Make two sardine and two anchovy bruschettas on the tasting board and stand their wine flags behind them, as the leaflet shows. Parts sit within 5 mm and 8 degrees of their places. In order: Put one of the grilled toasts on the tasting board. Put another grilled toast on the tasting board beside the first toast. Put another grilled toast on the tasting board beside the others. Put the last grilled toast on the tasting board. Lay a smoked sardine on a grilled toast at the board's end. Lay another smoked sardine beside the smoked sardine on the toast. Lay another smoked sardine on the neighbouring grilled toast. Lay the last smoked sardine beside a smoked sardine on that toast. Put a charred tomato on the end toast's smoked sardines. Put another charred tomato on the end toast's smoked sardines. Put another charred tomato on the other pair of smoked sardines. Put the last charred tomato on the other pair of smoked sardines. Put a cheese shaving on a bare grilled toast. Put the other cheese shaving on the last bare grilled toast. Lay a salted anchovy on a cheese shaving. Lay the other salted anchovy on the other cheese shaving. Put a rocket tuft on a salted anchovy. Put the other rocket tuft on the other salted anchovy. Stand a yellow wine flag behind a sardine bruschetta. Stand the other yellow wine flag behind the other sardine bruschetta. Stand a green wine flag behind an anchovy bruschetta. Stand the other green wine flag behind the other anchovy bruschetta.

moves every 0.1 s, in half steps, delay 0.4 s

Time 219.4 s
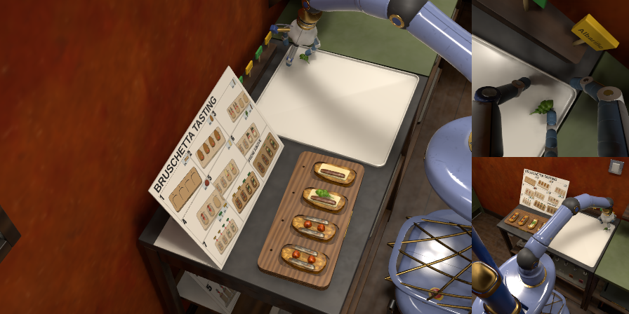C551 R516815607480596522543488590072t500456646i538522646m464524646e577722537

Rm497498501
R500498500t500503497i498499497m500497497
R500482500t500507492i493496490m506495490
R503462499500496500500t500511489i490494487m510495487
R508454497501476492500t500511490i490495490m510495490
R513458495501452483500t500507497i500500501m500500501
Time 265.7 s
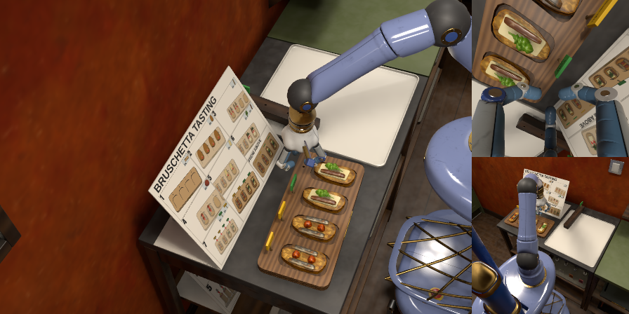C551 R514796495495600505404493529030t500477633i519511632m481512633e586689492

R459496628506484507500
R427498615508482508500
R408496600508484508500
R391496584508484508500
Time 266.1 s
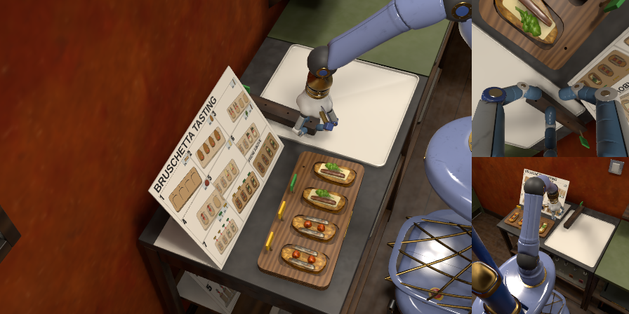C551 R518795523489599508402488517030t500477633i519512632m480512633e591687503

R383496572508486508500
R384498564506488507500
R394498555506490507500
R419498542504492506500
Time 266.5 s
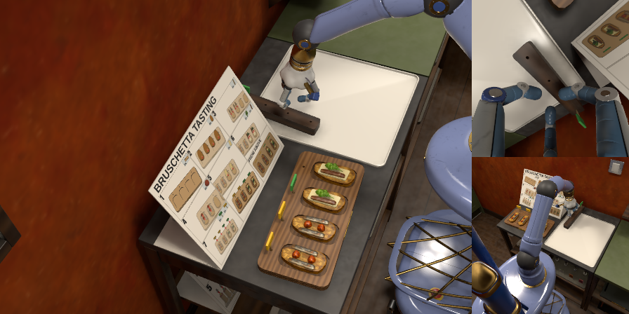C551 R501794546484598510401483505030t500477633i519512632m480512633e581699515

R443498526504496506500
R469500511i501500500
R487500501
hold
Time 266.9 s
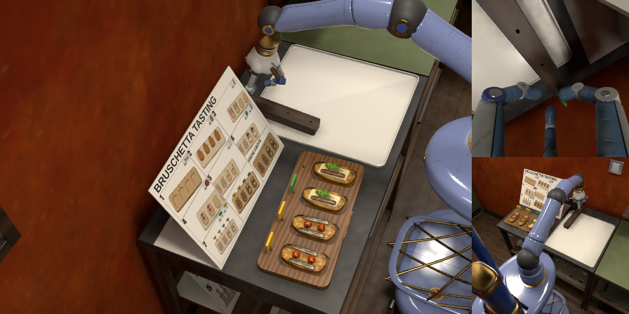C551 R480794558481597512402481496030t500477633i519512632m480512633e568722521

hold
R498500499
hold
hold
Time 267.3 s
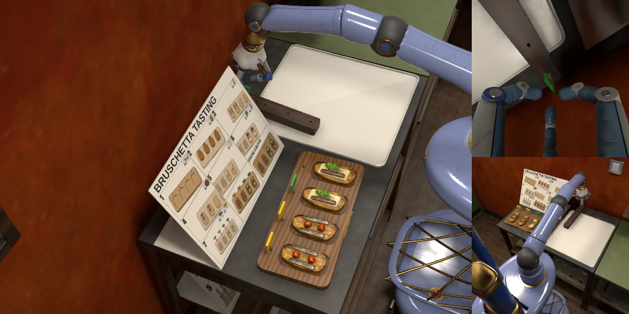C551 R476794559479597513402479496030t500477633i520511632m480512633e565729521

hold
R498518499
R499538497
R498544499
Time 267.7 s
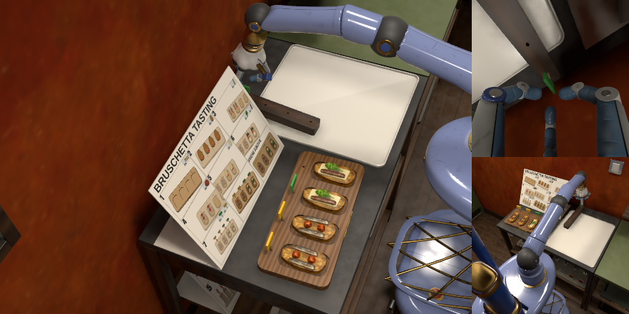C551 R476794559479597513402479496030t500477633i520512632m480512633e565729521

R500534500
R500518500
hold
R500500500
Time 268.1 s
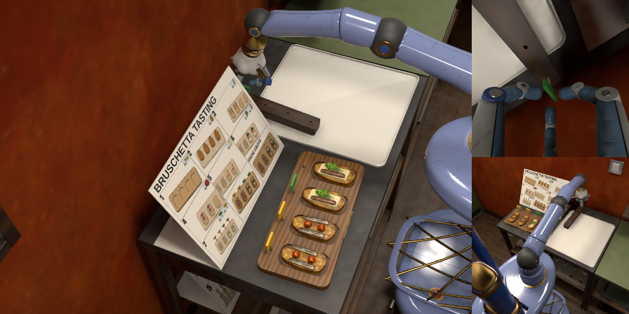C551 R476800559479597513402479495030t500477633i520512632m480512633e564731521

hold
Rt500503500i498499500m502498500
Rt500505500i496498500m504497500
Rt500505500m504497500
Rt500504500i496498500m505498500
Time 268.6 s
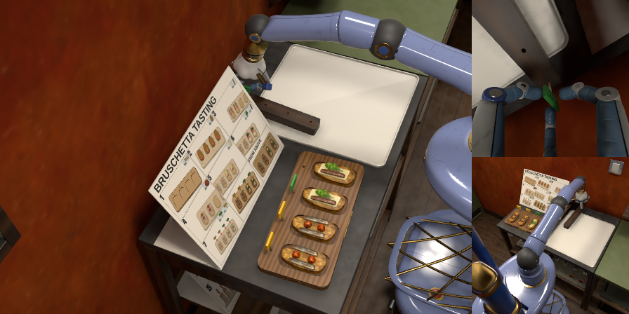C551 R475803559479597513402479495030t500477633i520512632m480512633e564731522

Rt500503500i496498500m505498500
Rt500503500i496498500m505497500
Rt500504500i496497500m504497500
Rt500504500i496497500m504497500
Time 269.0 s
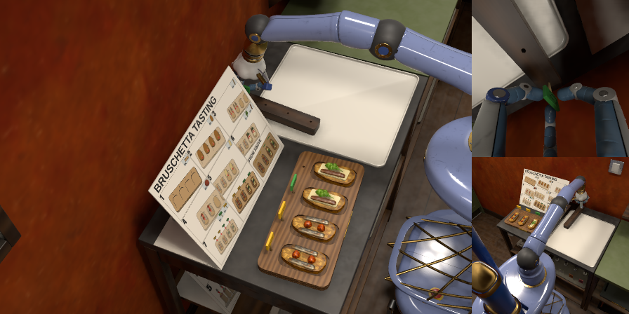C551 R475803559479597513402479495022t500482633i517510632m484509633e564731522

Rt500504500i496497500m505497500
Rt500505500i500501500m501500500
Ri500500499m500501499
Rt500505499i500500499
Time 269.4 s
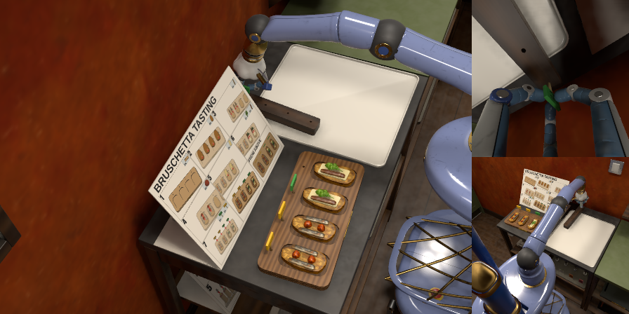C551 R476803559479597513402479495011t500486633i512507633m489506633e564731522

R501496498t500501499i496497498m504498498
R501482498
R501466498m504498499
R503458499t500501498i496498498m503500499
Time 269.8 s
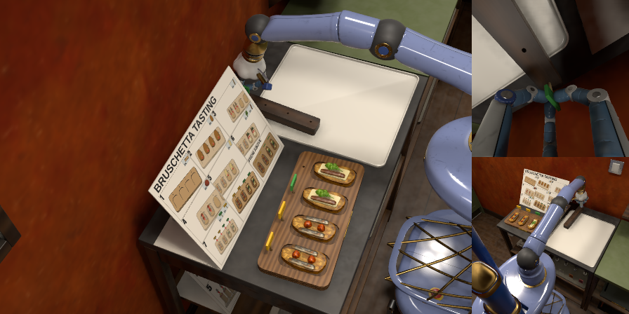C551 R476803559479597513402479495007t500491633i512508633m490505633e564731522

R502460501
R502474501
hold
hold
